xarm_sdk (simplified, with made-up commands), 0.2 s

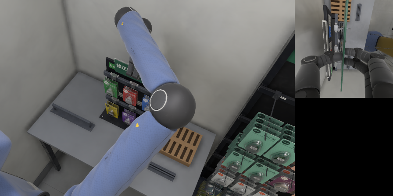R 777 -155 540, -3 -1 -100, -100 0 3, 0, tips 0 -13 158, 15 8 159, -15 8 159. Base. Camera 31 -492 1533, 53 20 -82, 45 -89 8
arm.set_servo_cartesian([776.8, -155.3, 540.1, 178.4, -0.3, -89.9])
arm.set_gripper_position(0)
arm.move_thumb(0.0, -12.9, 157.9)
arm.move_index(15.2, 8.4, 159.4)
arm.move_middle(-15.2, 8.4, 159.5)
base.move(0.0, 0.0, 0.0)

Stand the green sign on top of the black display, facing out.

arm.set_servo_cartesian([805.0, -130.3, 565.4, 178.6, -0.3, -89.9])
arm.move_thumb(0.0, -5.1, 153.6)
arm.move_index(15.2, 2.5, 155.8)
arm.move_middle(-15.2, 2.4, 155.8)
